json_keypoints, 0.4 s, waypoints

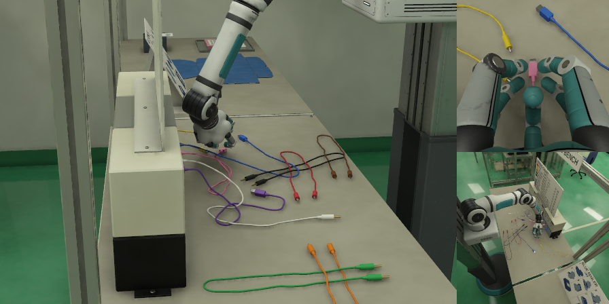R 539 20 47, -29 -69 -66, -33 72 -61, 28, tips 0 -25 147, 23 -8 147, 12 16 146, 13 -17 93, -19 -6 147. Base. Camera 752 1894 716, -12 -93 -35, -99 12 0
{"arm": {"points": [574.0, 103.6, 126.4, 546.6, 3.0, 62.2, 530.6, 37.7, 32.7], "thumb": [0.0, -24.8, 146.9], "index": [22.9, -7.7, 146.7], "middle": [12.0, 16.5, 146.5], "ring": [12.7, -17.1, 93.5], "little": [-19.5, -6.4, 146.7]}, "base": [0.0, 0.0, 0.000]}

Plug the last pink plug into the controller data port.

{"arm": {"points": [564.4, 87.6, 94.6, 538.2, -13.5, 30.7, 521.7, 20.9, 1.3], "thumb": [0.0, -24.6, 146.8], "index": [22.8, -7.7, 146.7], "middle": [12.3, 17.3, 146.3], "ring": [12.5, -17.3, 93.7], "little": [-20.2, -6.1, 146.4]}, "base": [-0.1, -0.1, 0.000]}
